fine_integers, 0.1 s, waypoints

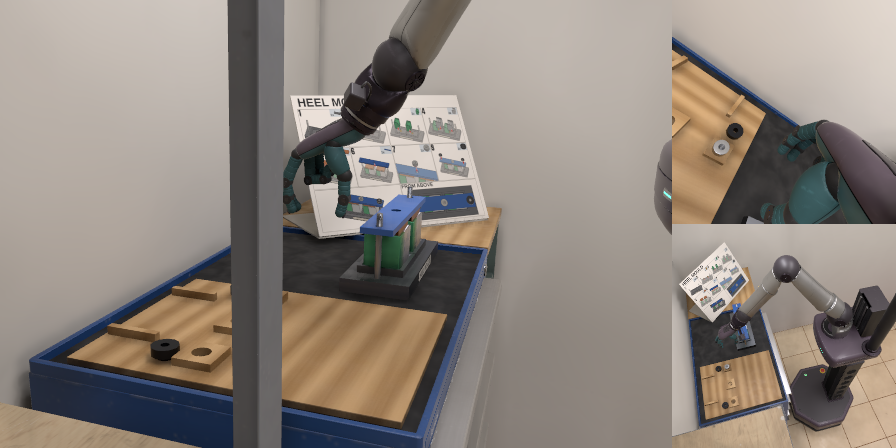R 594 -124 141, 0 0 -100, 100 -3 0, 59, tips 15 9 124, 24 84 125, 6 84 125, -10 40 66, -22 39 59. Base. Camera 253 762 357, 32 -91 -25, -94 -34 3
59407,-12418,14084,22571,21814,-63,5948,1527,931,12440,2413,8378,12541,629,8380,12547,-968,4018,6592,-2171,3922,5940,0,0,0

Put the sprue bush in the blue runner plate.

61706,-8330,14145,21797,22448,-205,6022,1534,900,12442,2415,8359,12541,632,8361,12544,-971,4103,6523,-2131,3850,5889,2,10,9
